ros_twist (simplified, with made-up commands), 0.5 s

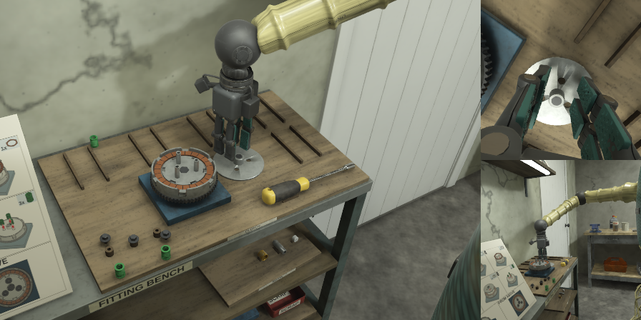R 748 -165 56, 0 0 -100, 19 -98 0, 36. Base. Camera 105 406 747, 56 -52 -65, -64 -77 6

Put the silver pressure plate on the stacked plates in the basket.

twist: {linear: {x: 0.001, y: 0.001, z: -0.033}, angular: {x: 0.01, y: 0.00, z: -0.01}}
gripper: {position: 0.036}
cmd_vel: {linear: {x: 0.000, y: 0.000}, angular: {z: 0.000}}
